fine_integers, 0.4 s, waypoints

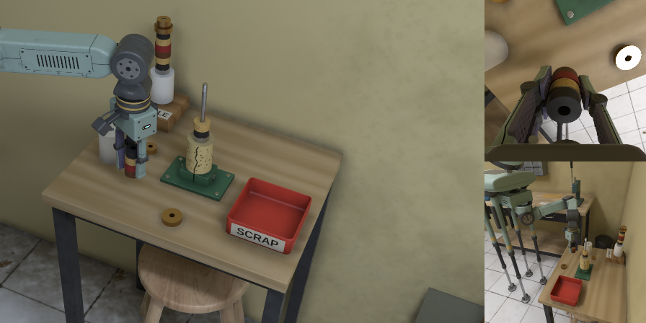R 646 3 82, 0 0 -100, -19 -98 0, 35. Camera -56 -686 920, 66 41 -64, 59 -80 10
64579,327,8240,-31235,2980,-26,3465

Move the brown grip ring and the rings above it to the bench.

64234,434,3260,-31232,2977,-28,2582
